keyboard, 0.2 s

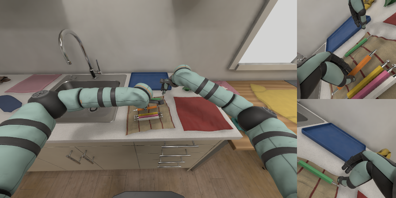R 90 386 482, -27 96 0, 2 0 100, 18, tips 12 24 104, 18 55 105, 4 55 105. L -20 409 368, 7 100 1, 16 0 -99, 8, tips 14 -28 105, 18 -49 105, 3 -49 106. Base. Head 0 35. Camera 1362, 0 68 73, 100 0 0

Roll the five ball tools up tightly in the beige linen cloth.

L> d1 s1 x8
